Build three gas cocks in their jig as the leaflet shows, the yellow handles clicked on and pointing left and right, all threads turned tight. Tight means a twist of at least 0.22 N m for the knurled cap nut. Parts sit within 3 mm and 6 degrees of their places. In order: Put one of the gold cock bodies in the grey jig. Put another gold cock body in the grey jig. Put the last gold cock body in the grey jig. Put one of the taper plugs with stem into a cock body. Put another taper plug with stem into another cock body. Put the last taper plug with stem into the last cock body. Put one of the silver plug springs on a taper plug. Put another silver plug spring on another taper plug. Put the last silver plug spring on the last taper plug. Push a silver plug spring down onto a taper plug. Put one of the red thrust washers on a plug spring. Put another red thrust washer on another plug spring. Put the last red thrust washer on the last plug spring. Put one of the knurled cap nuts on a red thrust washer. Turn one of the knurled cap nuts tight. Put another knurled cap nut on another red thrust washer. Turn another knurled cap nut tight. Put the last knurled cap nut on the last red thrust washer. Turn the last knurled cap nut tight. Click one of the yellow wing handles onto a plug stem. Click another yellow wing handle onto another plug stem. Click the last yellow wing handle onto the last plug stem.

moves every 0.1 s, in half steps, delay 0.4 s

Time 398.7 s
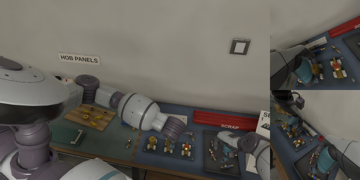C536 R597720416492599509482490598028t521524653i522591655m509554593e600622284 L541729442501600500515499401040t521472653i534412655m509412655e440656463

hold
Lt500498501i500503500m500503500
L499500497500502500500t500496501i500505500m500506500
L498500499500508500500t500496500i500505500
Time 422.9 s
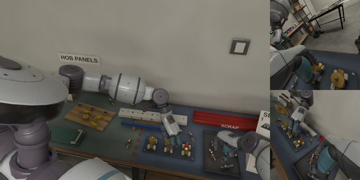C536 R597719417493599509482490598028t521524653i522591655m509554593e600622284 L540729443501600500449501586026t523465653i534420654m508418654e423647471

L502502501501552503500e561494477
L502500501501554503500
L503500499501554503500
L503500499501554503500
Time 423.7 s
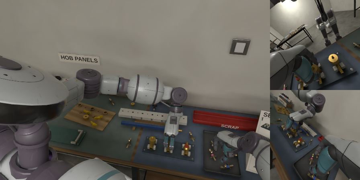C536 R597720416492599509482490598028t521524653i522591655m509554593e600622284 L540729443501600499523501597026t523465653i534420654m508418654e445648463

L503500499502554501500
L503500499503550503500t499479494i498511497
L503502499503532503500
hold
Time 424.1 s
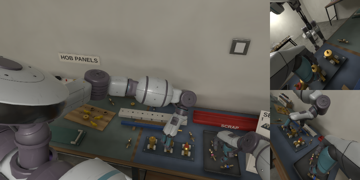C536 R597720416492599509482490598028t521524653i522591655m509554593e600622284 L540729443501600499558500582026t523465653i534420654m508418654e455646458

hold
L500500500500500500500
hold
hold
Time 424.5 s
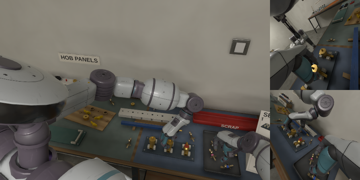C536 R597720416492599509482490598028t521524653i522591655m509554593e600622284 L541729443500600499581501559026t523465653i534420654m508418654e461644454

hold
L500500500500500500500
Lt498479494
hold
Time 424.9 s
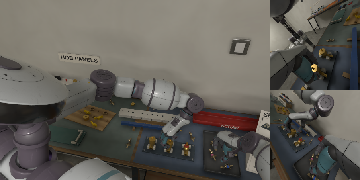C536 R597720417492599509482490598028t521524653i522591655m509554593e600622284 L541729443500600499581501558026t523465653i534420654m508418654e461644454

hold
Lt498480494m500510497
L501500498502498501500t499490498i499505499m500505499
L503500499503496499500t501500500i500499500m500501500
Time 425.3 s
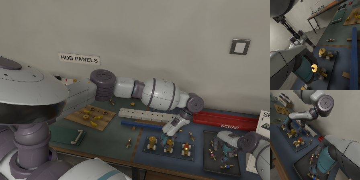C536 R597720416492599509482490598028t521524653i522591655m509554593e600622284 L540729443500600499581501558026t522465653i534420654m508418654e461644454

L503500499503486499500t501501500m500500499
L500502500501470498500t500501500i500499500m500500499
L500502500500434500500m500500499e457514526
L497502501501400498500t500501500i500499500m500498500
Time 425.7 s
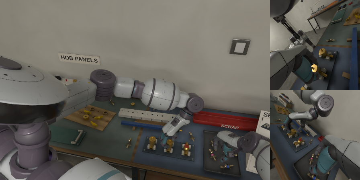C536 R597720416492599509482490598028t521524653i522591655m509554593e600622284 L540729443499600499581501559026t521465653i534420654m508418655e461644454

L497500503499382497500t500504499i500495499m500495500e396520554
L494498504497378497500t500505499i499494499
L495498502498380495500t500504500i499495500e373506552
L494502498498386495500t500501500i499498500
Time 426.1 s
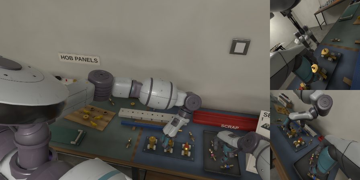C536 R597720416492599509482490598028t521524653i522591655m509554593e600622284 L541729443500600501564500577031t522468653i534417655m508417654e457646457

L498496499498398495500t500500501e394486537
L496500498497412497500i500501500e416474530
L498498499498422495500e439450527
L499500497500430496500
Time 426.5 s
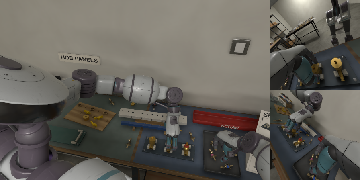C536 R597720417492599509482490598028t521524653i522591655m509554593e600622284 L540730443499600502485498599040t521472652i534412654m508412654e435649467

L498498499500440496500m501500500
L497500497499448497500
L498500499501450498500e485474505
L501498498501450498500e478512502
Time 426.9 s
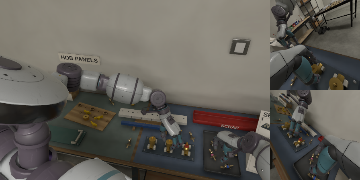C536 R597720416492599509482490598028t521524653i522591655m509554593e600622284 L540730443499600501427498568040t521472653i533412654m508412654e418643473

L500500496499444497500e463566496
L500502496501438498500e460608488
L499498502501446498500
L501500503501470498500
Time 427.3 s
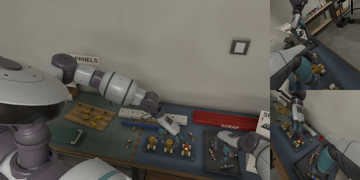C536 R597720416492599509482490598028t521524653i522591655m509554593e600622284 L540729443499600500406499534040t521472653i533412654m509412654e414634475

hold
hold
hold
hold
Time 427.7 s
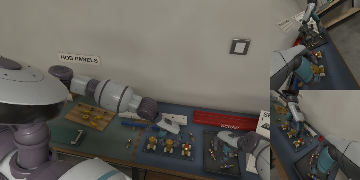C536 R597720416492599509482490598028t521524653i522591655m509554593e600622284 L539730442499600499400499494040t521472653i533412654m509412654e407650474

L497500501502502501500t500498500m500501500
L500500500502506501500t500495500i500504500m500504500
L500498500500514500500t500495500
L500500500500524500500t500495500i500504500m500504500
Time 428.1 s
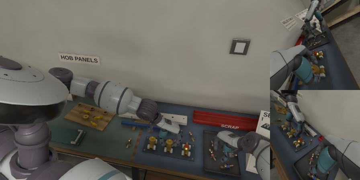C536 R597720416492599509482490598028t521524653i522591655m509554593e600622284 L540729442500600500400500490040t521472653i533412654m509412654e407651473

L499502502500536500500t500495500i500504500m500499500
L499502502499544502500i500504500
L499500502499548502500t500501500i500504500
L501498503500550500500t500496499i500501500m500503500
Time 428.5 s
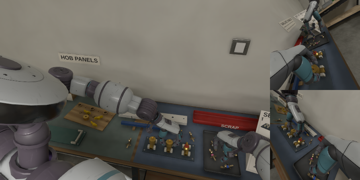C536 R597720416492599509482490598028t521524653i522591655m509554593e600622284 L540729442500600501400500495034t522468653i533415654m509414654e407650474

L501500503500550500500t500486496i499504498m499507498
L500500504497550501500t501477493i499508497m499511496
L501500503497550501500t501476492i499510497m499510496
L502500501499550502500t500478493m500510497
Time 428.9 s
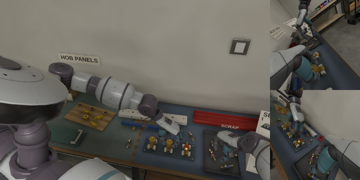C536 R597720416492599509482490598028t521524653i522591655m509554593e600622284 L539729442500600501403499524030t523466654i534419655m509414654e409644475

L502500501499550502500
L502500501499550502500t499479494
L503500499499550502500
L503500499501550503500e548506487
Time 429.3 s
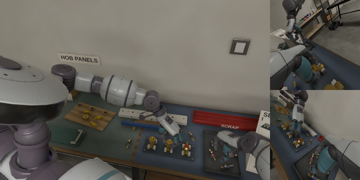C536 R597720417492599509482490598028t521524653i522591655m509554593e600622284 L539729443500600500418500557026t524464653i534419654m509416654e412647473

L503500499501550503500
L503500499501550503500t496479493
L503500499499550502500e555498482
L503500499501550503500
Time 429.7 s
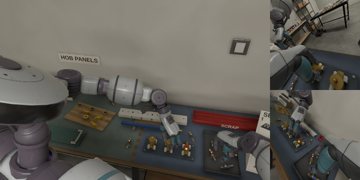C536 R597720416492599509482490598028t521524653i522591655m509554593e600622284 L539729443500600500443500582026t524464653i534419654m509416654e419652471

L504500500501552503500t493480494
L504502500501550503500
L503500497502538501500
L503502497502526501500
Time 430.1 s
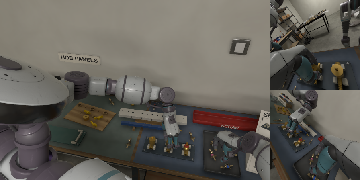C536 R597720416492599509482490598028t521524653i522591655m509554593e600622284 L540729443500600500474500597024t527462653i534420654m509417654e429653468

L503502499501520503500t491480493
L503502499499518502500e525492491
L503502497500518500500
L503502497502518501500
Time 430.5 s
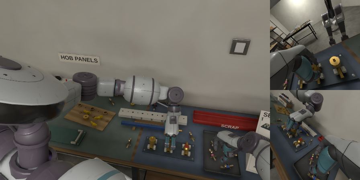C536 R597720416492599509482490598028t521524653i522591655m509554593e600622284 L540729443501600500506500600024t527462653i534420654m509416654e439652464

L503502497502518501500t490481493
L503502497501518503500
L503502497499518502500t489481493
L502500501500500500500
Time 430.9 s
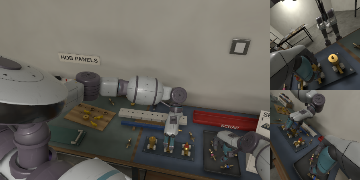C536 R597720417492599509482490598028t521524653i522591655m509554593e600622284 L540729443501600500519500598024t527462653i534420654m508416654e443651463

hold
Lt488481493i499508498m501510496
L501502498
hold
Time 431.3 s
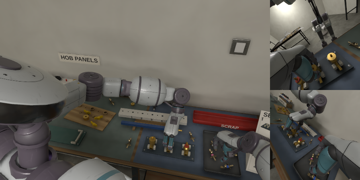C536 R597720417492599509482490598028t521524653i522591655m509554593e600622284 L540729443500600500530500596024t527462653i534420654m508416654e447651461

Lt492483494i499507498
Lt494492497i499503499m500505498
Lt500499500i500499500m499500500
Lt500501500m500499500
L503500499i500499500
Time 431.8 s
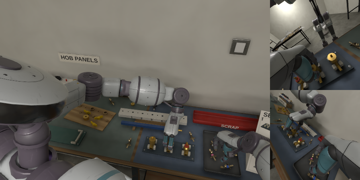C536 R597720416492599509482490598028t521524653i522591655m509554593e600622284 L540729444500600500526500597024t525462653i534421654m509415654e445651462

Lt499500500i500499500m500499500
Lt498501500i500498500m500498500
Lt498506500i500494500m500494500
Lt496511500i500491500m500493500
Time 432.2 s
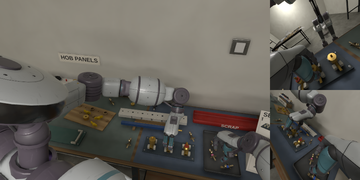C536 R597720416492599509482490598028t521524653i522591655m509554593e600622284 L540729443500600500526500596027t527464653i534419654m509414654e445651462

Lt495512500i499490500m500495500
Lt497506500i500495501m500499500
Lt499501500i500500501m500502500
Lm500503500
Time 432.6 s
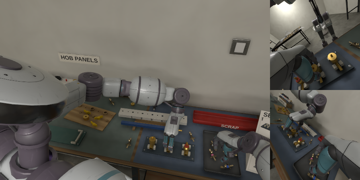C536 R597720416492599509482490598028t521524653i522591655m509554593e600622284 L540729443500600500527500596035t525467653i534415654m509410654e446651462

hold
hold
L500482500
L497456501
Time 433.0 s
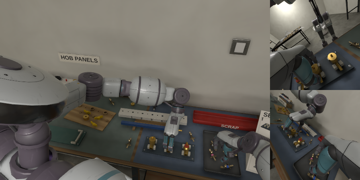C536 R597720416492599509482490598028t521524653i522591655m509554593e600622284 L540729443500600500527500596047t522475653i534409655m509408654e446651462

L483432510500496500500e473462524
L457422521500490500500e444454536
L427436535500484500500e411464543
L404466549500478500500e385482544
L391496555497474501500e371498540
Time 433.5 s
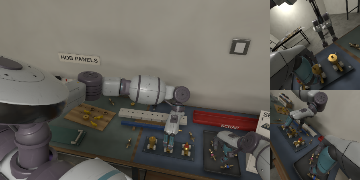C536 R597720417492599509482490598028t521524653i522591655m509554593e600622284 L540725443500600500527500596045t522475653i534410655m509410654e445650463

L388500558497474501500e368500532
L390498557498474499500e369496524
L391498555498476499500e371494514
L390502552497476501500e376496507
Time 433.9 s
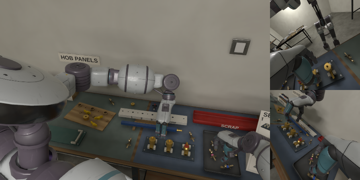C536 R597719416492599509482489598028t521524653i522591655m509554593e600622284 L527713450500600502516498599045t522475653i534410655m509410654e428642471

L391500555499474502500e378492502
L390500557499474502500e381492495
L390500557500476500500e383490489
L391500555500476500500e386488483
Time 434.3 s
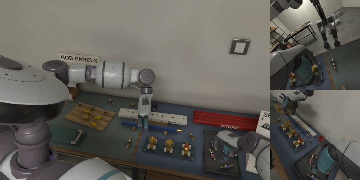C536 R597720417492599509482490598028t521524653i522591655m509554593e600622284 L504713461501600501498499600045t522475653i534410655m509410654e400642476

L389502554499474502500e392490479
L393498556500474500500e397490473
L393498556500476500500e400486470
L391502555500476500500e407486468
